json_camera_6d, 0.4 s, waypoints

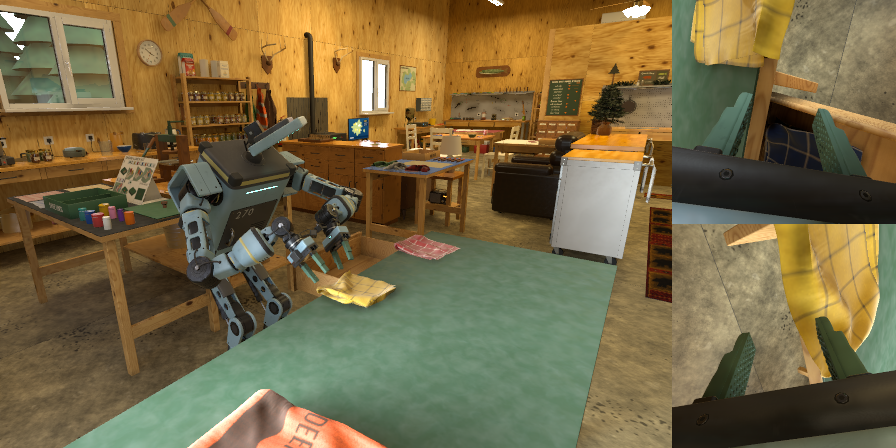R -54 170 1342, 63 76 -17, 53 -58 -62, 57. L 33 137 1450, 34 82 -47, -53 57 62, 57. Base. Camera 1374, -2 -96 -29
{"right": {"position": [-0.054, 0.170, 1.342], "rotation": [0.566, -0.298, 0.769, 0.533, -0.580, -0.616], "gripper": 0.057}, "left": {"position": [0.033, 0.137, 1.450], "rotation": [-0.776, -0.038, -0.630, -0.533, 0.574, 0.621], "gripper": 0.057}, "base": [0.000, 0.000, 0.000]}

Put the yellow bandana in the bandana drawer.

{"right": {"position": [-0.078, 0.193, 1.284], "rotation": [0.562, -0.296, 0.773, 0.477, -0.647, -0.595], "gripper": 0.060}, "left": {"position": [0.008, 0.160, 1.393], "rotation": [-0.791, -0.019, -0.611, -0.477, 0.644, 0.598], "gripper": 0.060}, "base": [0.000, 0.000, 0.000]}
